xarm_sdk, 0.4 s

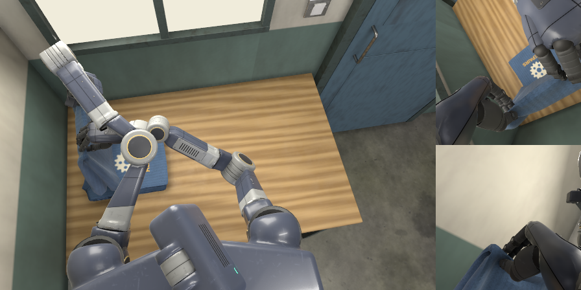R 438 282 421, 0 78 -62, 9 62 78, 3, tips 15 32 124, 21 50 126, 3 49 127, -13 49 123, -27 49 110. L 597 283 423, 7 59 -81, -14 81 58, 1, tips 17 -36 125, 20 -53 126, 6 -51 126, -12 -48 122, -27 -49 109. Base. Camera 11 -43 1314, 38 -8 -92, -17 -99 2
right.set_servo_cartesian([438.3, 282.0, 421.4, 128.4, -4.2, 177.0])
right.set_gripper_position(27)
right.move_thumb(14.8, 31.6, 123.6)
right.move_index(21.4, 50.0, 125.6)
right.move_middle(3.4, 49.4, 126.7)
right.move_ring(-13.1, 48.8, 122.8)
right.move_little(-27.1, 48.9, 109.5)
left.set_servo_cartesian([597.0, 283.1, 422.9, 144.5, 8.0, -176.0])
left.set_gripper_position(8)
left.move_thumb(17.3, -36.2, 124.5)
left.move_index(20.3, -52.8, 125.8)
left.move_middle(6.3, -51.5, 125.9)
left.move_ring(-12.4, -47.6, 122.2)
left.move_little(-27.3, -49.2, 109.2)
base.move(0.0, 0.0, 0.0)

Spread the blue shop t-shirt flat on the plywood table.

right.set_servo_cartesian([437.3, 280.1, 422.3, 128.2, -4.2, 177.0])
right.set_gripper_position(0)
right.move_thumb(19.6, 68.0, 106.2)
right.move_index(17.7, 27.1, 114.3)
right.move_middle(4.9, 36.7, 119.0)
right.move_ring(-12.7, 47.8, 121.9)
right.move_little(-27.5, 49.2, 109.5)
left.set_servo_cartesian([596.2, 281.3, 424.2, 144.4, 8.0, -176.0])
left.set_gripper_position(1)
left.move_thumb(20.0, -74.8, 104.3)
left.move_index(19.4, -32.1, 115.5)
left.move_middle(4.8, -39.5, 119.5)
left.move_ring(-12.9, -47.4, 121.1)
left.move_little(-27.5, -49.8, 109.2)
base.move(7.8, 26.7, 0.0)
